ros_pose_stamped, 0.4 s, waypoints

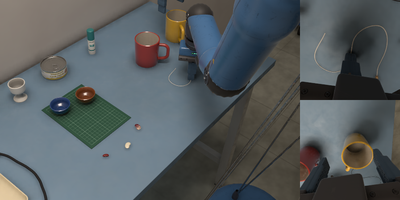R 610 -243 943, 0 0 -100, 0 -100 0, 94. L 406 -106 815, 0 0 -100, -84 -55 0, 0. Camera -90 716 1614, 45 -56 -70, -76 -65 3
right_pose: {position: {x: 0.6103, y: -0.2432, z: 0.9433}, orientation: {x: -1.000, y: 0.000, z: 0.000, w: 0.000}}
right_gripper: {position: 0.0940}
left_pose: {position: {x: 0.4060, y: -0.1063, z: 0.8151}, orientation: {x: 0.880, y: -0.475, z: 0.000, w: 0.000}}
left_gripper: {position: 0.0000}

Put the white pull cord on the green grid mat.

right_pose: {position: {x: 0.6102, y: -0.2433, z: 0.9434}, orientation: {x: -1.000, y: 0.000, z: 0.000, w: 0.000}}
left_pose: {position: {x: 0.4168, y: -0.0467, z: 0.9544}, orientation: {x: 0.942, y: -0.334, z: 0.031, w: 0.011}}
left_gripper: {position: 0.0002}
